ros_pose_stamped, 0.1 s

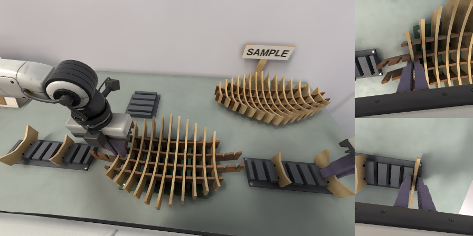R 326 -414 47, 0 0 -100, 0 -100 0, 17. L 325 197 56, 0 0 -100, 1 -100 0, 5. Base. Camera 146 7 470, 62 6 -78, 9 -100 0
right_pose: {position: {x: 0.3258, y: -0.4144, z: 0.0472}, orientation: {x: 1.000, y: 0.001, z: -0.001, w: 0.001}}
right_gripper: {position: 0.0169}
left_pose: {position: {x: 0.3248, y: 0.1969, z: 0.0557}, orientation: {x: -1.000, y: -0.003, z: 0.001, w: 0.001}}
left_gripper: {position: 0.0049}
base: {forward: 0.0000, left: 0.0000, turn_left: 0.000}

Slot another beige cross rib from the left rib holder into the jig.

right_pose: {position: {x: 0.3259, y: -0.4145, z: 0.0434}, orientation: {x: 1.000, y: 0.000, z: 0.001, w: 0.001}}
left_pose: {position: {x: 0.3248, y: 0.1970, z: 0.0516}, orientation: {x: -1.000, y: -0.003, z: 0.001, w: 0.001}}
left_gripper: {position: 0.0000}
base: {forward: -0.0001, left: 0.0000, turn_left: 0.000}
